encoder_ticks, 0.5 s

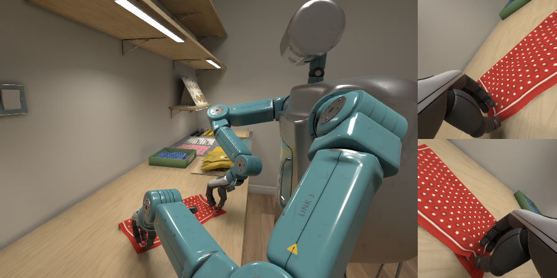R joints 92 4 -123 123 50 -107 160, 358 -76 808, 7 -6 -100, 84 -54 9, 18, tips 15 30 124, 21 64 125, 4 63 125. L joints 42 45 -50 107 42 -49 14, 521 157 808, 13 -9 -99, -80 59 -16, 18, tips 15 -30 124, 21 -63 125, 4 -64 125. Torso joints 269. Base. Camera 252 619 1220, 19 -96 -22, -98 -19 1
3092,2099,649,3447,2612,831,3864,18,15,30,124,21,64,125,4,63,125,2522,2555,1475,3267,2528,1490,2211,18,15,-30,124,21,-63,125,4,-64,125,269,0,0,2048

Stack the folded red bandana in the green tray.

3102,2114,673,3474,2627,839,3854,32,15,21,124,21,73,125,4,73,125,2520,2576,1484,3296,2537,1477,2219,33,15,-21,124,21,-73,125,4,-73,125,269,0,0,2048
